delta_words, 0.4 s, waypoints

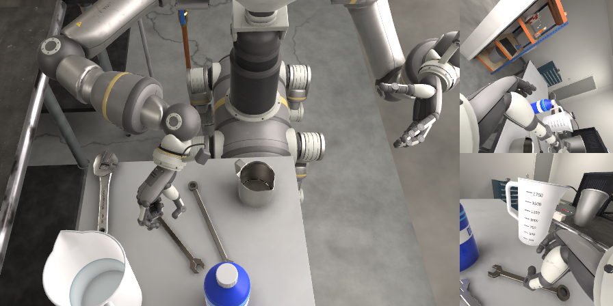R -123 786 349, 23 84 -49, -83 -9 -55, 18, tips 14 17 91, 14 58 92, 5 37 63, -9 33 56, -18 32 50. L 286 590 469, -95 -8 -30, -26 -33 91, 81, tips 13 10 103, 18 -89 104, 3 -89 105, -11 -90 102, -24 -88 86. Camera 858, 0 84 55, 100 0 0

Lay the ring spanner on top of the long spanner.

R right 5 down 27 near 5 tipaway 1 ccw 2 tipleft 2 close 6t500505498i500495498m500500499r500501499l501500499 L right 0
